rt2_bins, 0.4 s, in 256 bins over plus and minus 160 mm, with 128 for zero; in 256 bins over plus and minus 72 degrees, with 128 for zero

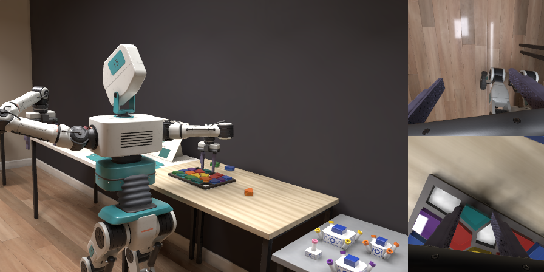R 102 -586 32, 0 0 -100, -89 -46 0, 61. L 320 320 227, 0 0 -100, 24 -97 0, 128. Base. Camera -1543 810 656, 76 -62 -19, -63 -78 5

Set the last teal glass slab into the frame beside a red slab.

0 128 128 129 128 128 128 104 128 128 128 128 128 128 0 128 128 128
